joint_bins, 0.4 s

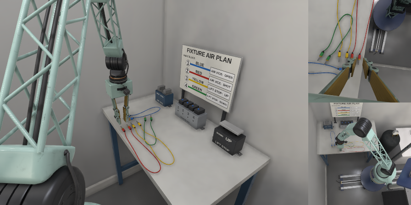R joints 36 36 121 4 21 -39, 565 -376 930, 4 0 -100, 1 100 0, 27. Torso joints 155. Camera -235 -86 1485, 74 -47 -48, -54 -84 0

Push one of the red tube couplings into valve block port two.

130 130 133 129 121 125 39 128
